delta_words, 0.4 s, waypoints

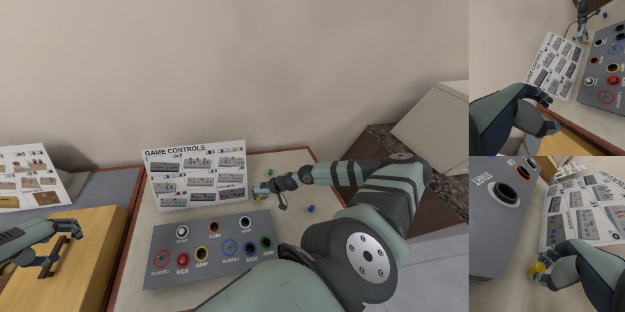R 113 680 329, 0 100 0, -94 0 34, 16, tips 12 23 104, 20 52 105, 5 51 105, -8 35 48. L -369 386 73, 0 100 0, -35 0 -94, 34, tips 13 -16 104, 20 -63 106, 6 -63 105, -8 -34 56. Base. Head -30 49. Camera 1518, 0 76 65, 100 0 0

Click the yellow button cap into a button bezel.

R left 43 up 49 near 30 ccw 12 close 15t502516495i498491497m500493497r500501499 L right 0 tipaway 0 close 1t500501500i500500500m500500500r500500499 B500500500
